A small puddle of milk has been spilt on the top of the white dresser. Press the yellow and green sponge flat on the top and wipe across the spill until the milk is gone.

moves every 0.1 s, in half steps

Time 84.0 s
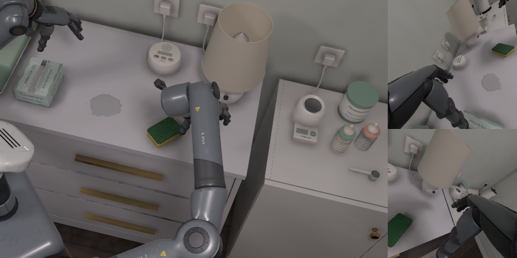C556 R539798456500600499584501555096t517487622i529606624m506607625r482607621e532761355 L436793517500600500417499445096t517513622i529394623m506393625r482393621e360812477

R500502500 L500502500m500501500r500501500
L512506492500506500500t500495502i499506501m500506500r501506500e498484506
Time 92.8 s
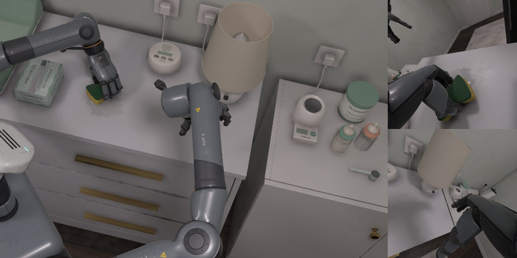C556 R540798456500600500584501555096t517487622i529606624m506607625r482607621e533761354 L464845515501600500437501578040t517482624i526425625m506426625r485426621e378804489

L444512506r500501499
R498502502 L443512482
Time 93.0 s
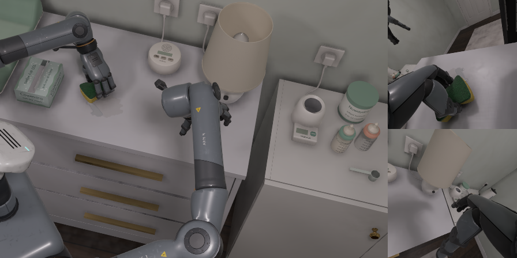C556 R540798456499600500584501555096t517487622i529606624m506607625r482607621e533761354 L458845514501600500437501577040t516482624i526425625m506426625r485426621e373802488

L451510462r500501500
L476510449r500500501e461478482
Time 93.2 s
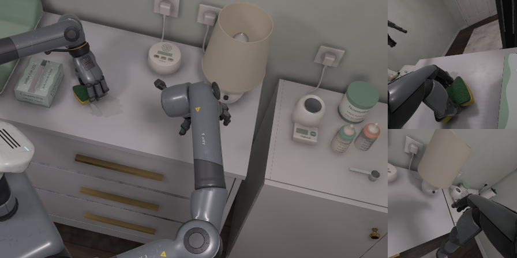C556 R539798456500600499584501555096t517487622i529606624m506607625r482607621e533761355 L453845510501600501437500577040t516483624i526427625m506426625r485425621e367800485

L502510444
L522510443
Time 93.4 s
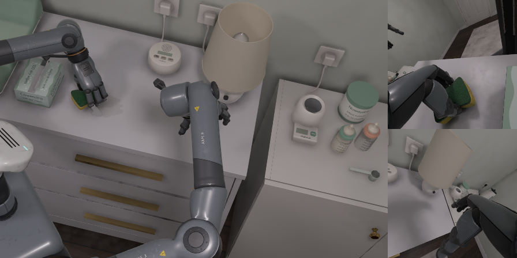C556 R539798456500600499584501555096t517487622i529606624m506607625r482607621e533760355 L454845504500600501437500577041t515485624i526428625m506427625r485424622e364799484

R502504500 L536510443r500501499
L542508446r500502499
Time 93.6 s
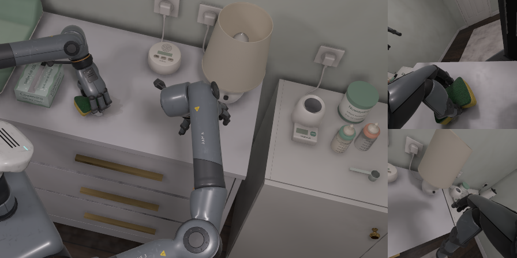C556 R539798456500600499584501555096t517487622i529606624m506607625r482607621e533761355 L458845499500600501437499578042t516486624i526428625m506427625r485425621e365799484

L544508446
R502502498 L544510446r500501500
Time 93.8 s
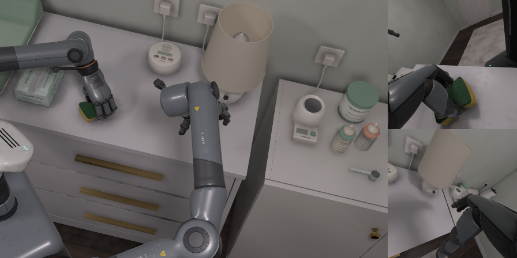C556 R539798456500600499584501555096t517487622i529606624m506607625r482607621e533761355 L463845493500600501437499578042t516486624i526428625m506427625r485425621e367800485

L542510448
L538508451e520500511
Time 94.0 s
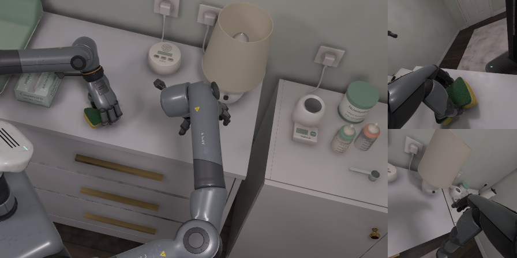C556 R539798456500600499584501555096t517487622i529606624m506607625r482607621e533761354 L467845488500600501437499578042t516486624i526428625m506427625r485425621e369801486

L532508459
R500504502 L519508475
